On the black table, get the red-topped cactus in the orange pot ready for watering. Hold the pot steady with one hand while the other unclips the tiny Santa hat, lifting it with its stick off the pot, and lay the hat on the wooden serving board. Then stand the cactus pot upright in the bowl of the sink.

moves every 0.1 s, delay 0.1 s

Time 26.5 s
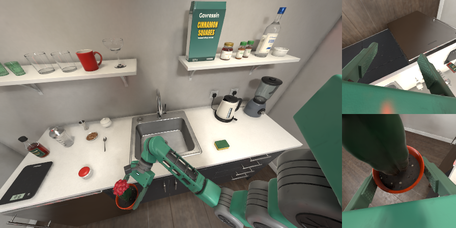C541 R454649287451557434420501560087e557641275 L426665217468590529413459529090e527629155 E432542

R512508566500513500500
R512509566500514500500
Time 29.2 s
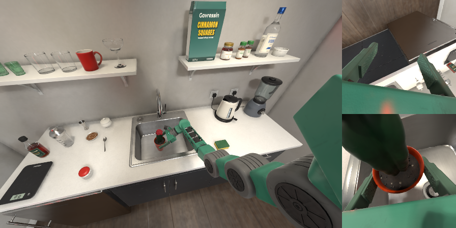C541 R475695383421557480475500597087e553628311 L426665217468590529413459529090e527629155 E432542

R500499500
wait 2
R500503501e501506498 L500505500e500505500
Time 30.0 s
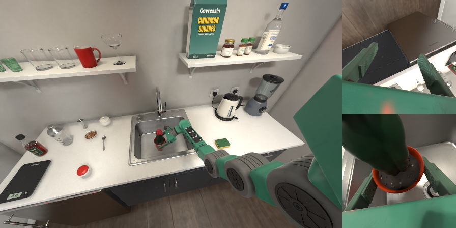C541 R475696383421557480475500597087e553628311 L426665217468590529413459529090e527629155 E432542

R500526501e500523501 L500527501e500525500
R500523501e501524499 L500523501e500524500
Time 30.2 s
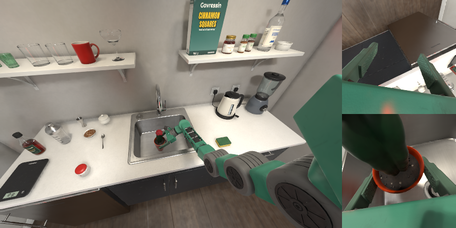C541 R475696383421557480475500597087e553626312 L426666217468590529413459529090e527628155 E432542

R500516501e501525496 L500516500e499522501
L500508500
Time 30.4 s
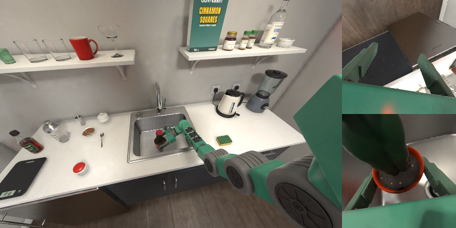C541 R475695383421557480475500597087e553628311 L426665217468590529413459529090e527629155 E432542

hold
hold
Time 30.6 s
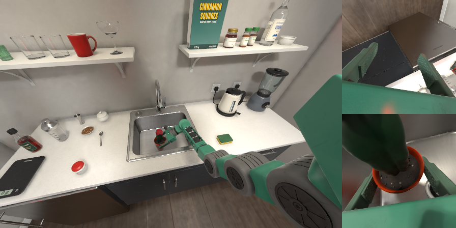C541 R475695383421557480475500597087e553628311 L426664217468590529413459529090e527629155 E432542

hold
hold
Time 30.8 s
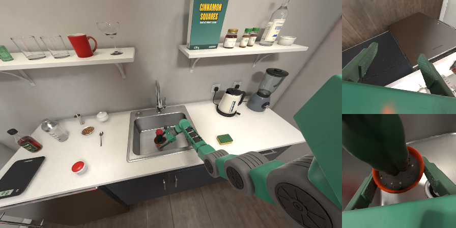C541 R475695383421557480475500597087e553628311 L426664217468590529413459529090e527629155 E432542

R500500500
R500501500
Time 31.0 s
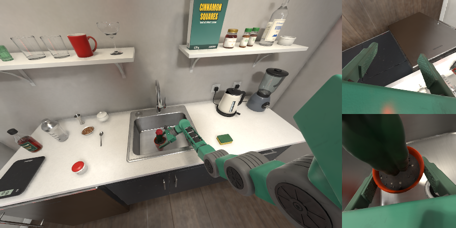C541 R475695383421557480475500597087e553628311 L426664217468590529413459529090e527629155 E432542

R500503500
R500504500
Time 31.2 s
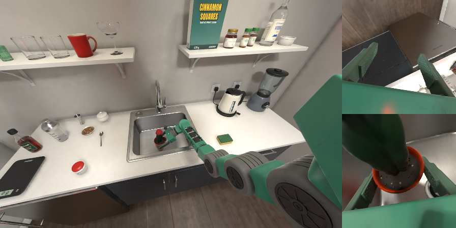C541 R475696383421557480475500597087e553628311 L426664217468590529413459529090e527629155 E432542

R500505501
R500505501
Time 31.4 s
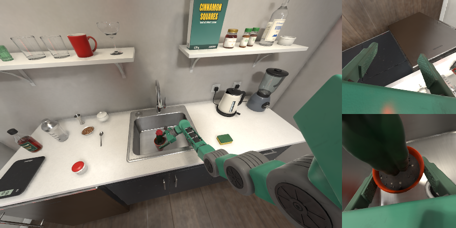C541 R475697383421557480475500597087e553627312 L426664217468590529413459529090e527629155 E432542

R500505501
R500505500
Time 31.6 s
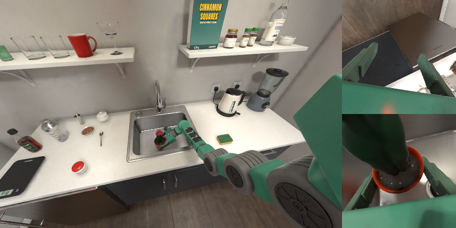C541 R475698383421557480475500597087e553627312 L426664217468590529413459529090e527629155 E432542

R500505501
R500505500
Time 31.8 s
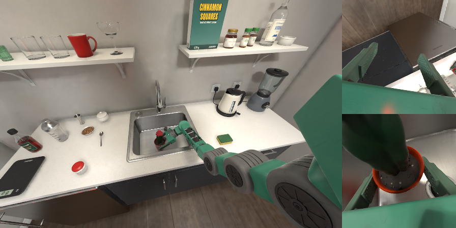C541 R475700383421557480475500597087e553626313 L426665217468590529413459529090e527629155 E432542

R500505501
R500505501
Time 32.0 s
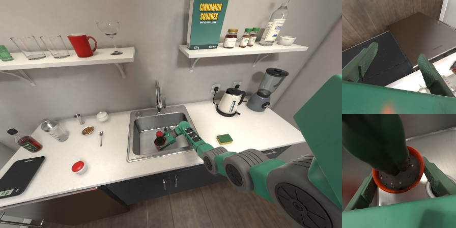C541 R475701383421557480475500597087e552625314 L426665217468590529413459529090e527629155 E432542

R500505501
R500505501
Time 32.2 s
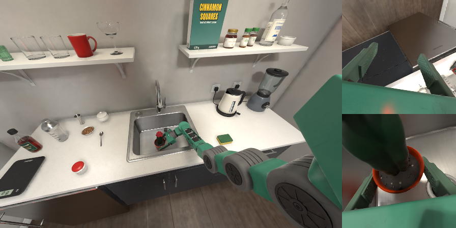C541 R475701383421557480475500597087e552625315 L426665217468590529413459529090e527629155 E432542

R500499500
hold
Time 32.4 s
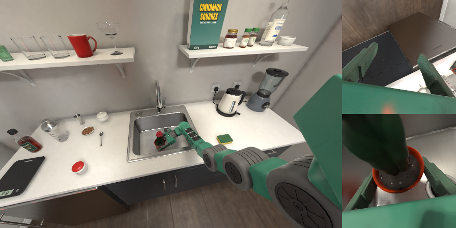C541 R475702383420557480475500597087e552624315 L426665217468590529413459529090e527629155 E432542

hold
hold
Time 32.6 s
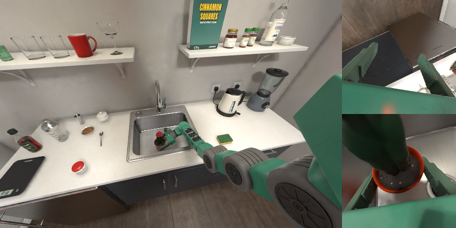C541 R475701383421557480475500597087e552625315 L426665217468590529413459529090e527629155 E432542

hold
hold
R500500500500500500517
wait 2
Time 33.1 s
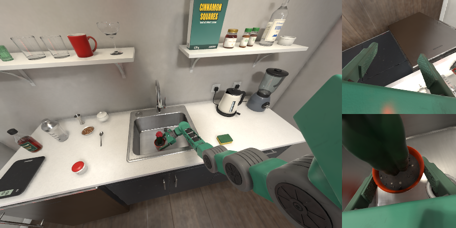C541 R475701383421557480475500597087e552625315 L426665217468590529413459529090e527629155 E432542

hold
hold
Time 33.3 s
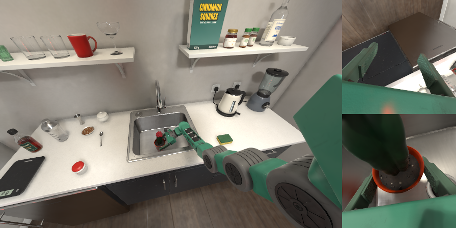C541 R475701383421557480475500597092e552625315 L426665217468590529413459529090e527629155 E432542

hold
hold
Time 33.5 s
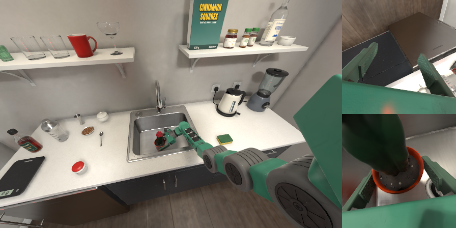C541 R475701383421557480475500597104e552625315 L426665217468590529413459529090e527629155 E432542

hold
hold
R506495501
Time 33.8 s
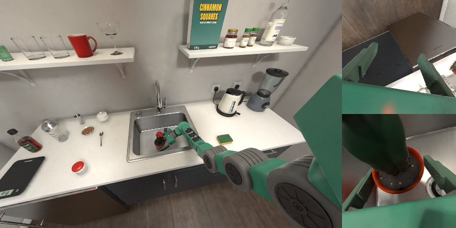C541 R475701383421557480475500597104e552625315 L426665217468590529413459529090e527629155 E432542

R515489503
R524483506
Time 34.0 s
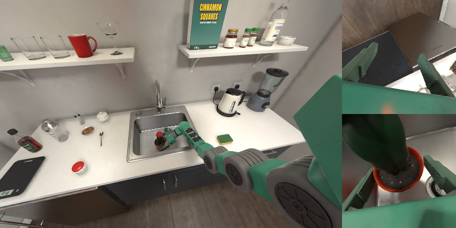C541 R477699383421557480475500597104e554626313 L426665217468590529413459529090e527629155 E432542

R530479508
R530474508
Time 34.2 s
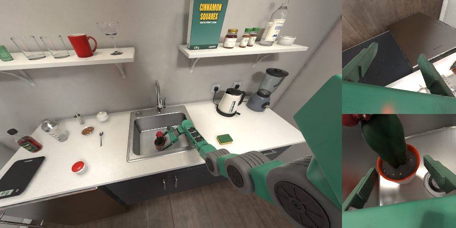C541 R483695385421557480476500597104e556628311 L426665217468590529413459529090e527629155 E432542

R527470507500500500500
R522462506
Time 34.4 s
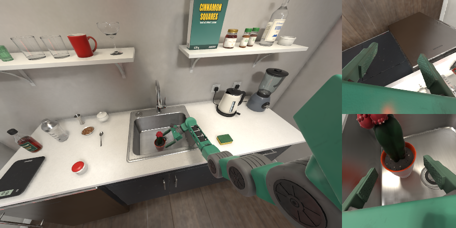C541 R489689386421557480476500597104e559630309 L426665217468590529413459529090e527629155 E432542

R518454505
R515448504
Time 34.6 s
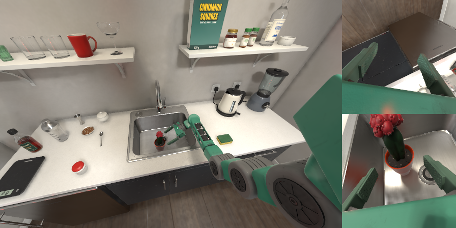C541 R494678388421558481476500597104e560631308 L426665217468590529413459529090e527629155 E432542

R514447503
R513447503
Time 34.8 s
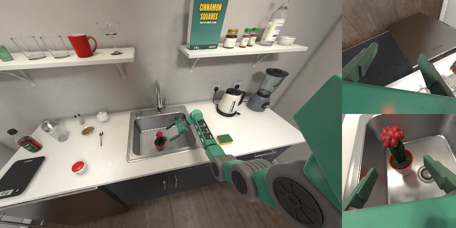C541 R497667388421558481476500597104e561631307 L426665217468590529413459529090e527629155 E432542

R512450503
R510458503
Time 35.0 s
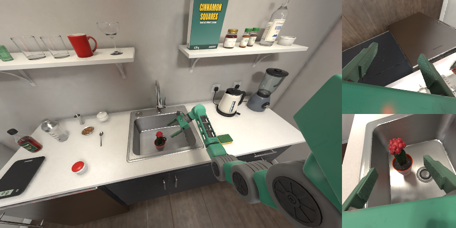C541 R498659389421558481476500597104e562631308 L426665217468590529413459529090e527629155 E432542

R507469502
R504482500
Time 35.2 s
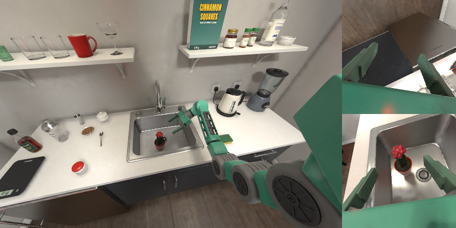C541 R500651389421558480476500597104e563630309 L426665217468590529413459529090e527629155 E432542

hold
R500499500
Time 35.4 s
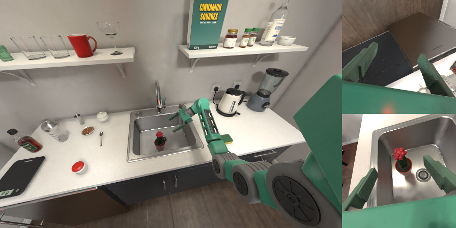C541 R501650389421558480476500597104e563630309 L426665217468590529413459529090e527629155 E432542

hold
hold
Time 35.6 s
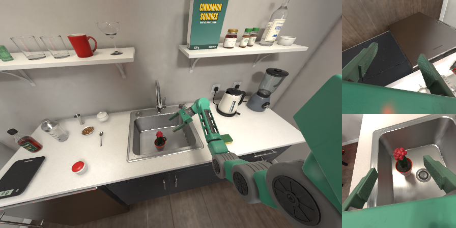C541 R500650389421557480476500597104e563629309 L426665217468590529413459529090e527629155 E432542

hold
hold
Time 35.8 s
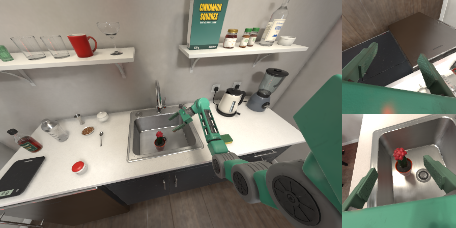C541 R500650389421557480475500597104e563629309 L426665217468590529413459529090e527629155 E432542

hold
hold
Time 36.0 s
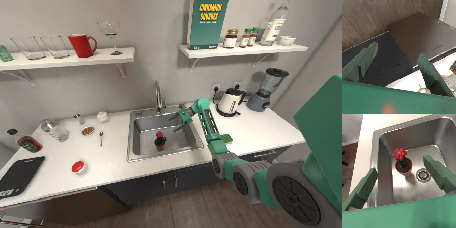C541 R500650389421557480475500597104e563629309 L426665217468590529413459529090e527629155 E432542

hold
hold
